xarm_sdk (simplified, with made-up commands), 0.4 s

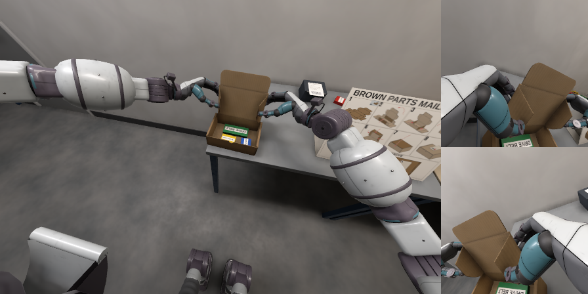R 714 -50 944, 4 88 -46, 100 -5 0, 52, tips 21 22 153, 30 95 154, 6 94 155. L 720 151 945, -3 -88 -47, -100 4 -1, 53, tips 21 -22 153, 30 -94 155, 6 -95 154. Base. Camera 202 16 1380, 53 13 -84, 23 -97 0
right.set_servo_cartesian([714.0, -50.5, 944.5, 179.6, -62.3, 87.8])
right.set_gripper_position(374)
right.move_thumb(20.6, 21.6, 153.1)
right.move_index(29.9, 94.7, 154.3)
right.move_middle(5.7, 93.9, 154.6)
left.set_servo_cartesian([720.2, 150.7, 945.0, -179.1, -62.2, -93.2])
left.set_gripper_position(376)
left.move_thumb(20.9, -21.5, 152.9)
left.move_index(29.8, -94.5, 154.5)
left.move_middle(5.9, -94.7, 154.4)
base.move(0.0, 0.0, 0.0)

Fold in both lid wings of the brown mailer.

right.set_servo_cartesian([712.1, -34.2, 942.5, 179.4, -65.3, 87.7])
right.set_gripper_position(334)
right.move_thumb(21.6, 20.2, 153.1)
right.move_index(29.8, 88.2, 154.2)
right.move_middle(5.7, 85.5, 154.6)
left.set_servo_cartesian([717.9, 135.1, 943.3, -179.4, -65.1, -93.0])
left.set_gripper_position(329)
left.move_thumb(21.7, -20.3, 152.9)
left.move_index(29.8, -86.2, 154.5)
left.move_middle(6.0, -86.3, 154.4)
base.move(-0.1, -0.1, 0.0)
